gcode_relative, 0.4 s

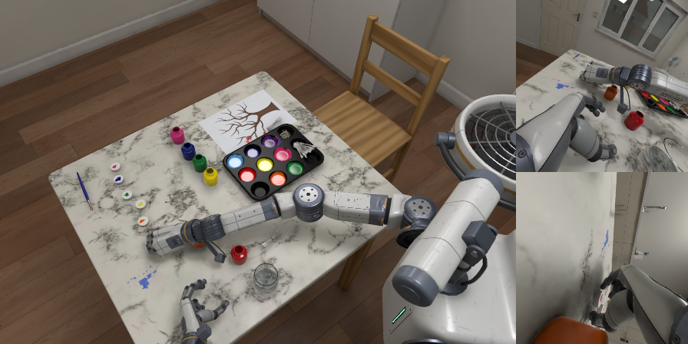R 745 -127 753, 61 -50 -62, 64 77 1, 29, tips 15 16 124, 15 77 125, 6 44 75, -10 40 66, -21 39 60. L 544 30 797, -42 -76 -50, -87 49 0, 64, tips 15 -8 124, 24 -86 125, 6 -86 125, -10 -40 67, -21 -39 59. Camera 375 373 1834, 9 -58 -81, -99 -15 0

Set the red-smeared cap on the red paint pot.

T1 G91 G1 X0.9 Y-0.5 Z-5.9 A0.0 B0.0 C0.0 S29.4
T1 M100 (thumb) 0.9 0.6 1.0
T1 M100 (index) -0.1 -0.2 1.0
T2 G91 G1 X0.0 Y0.0 Z0.0 A0.0 B0.0 C0.0 S63.4
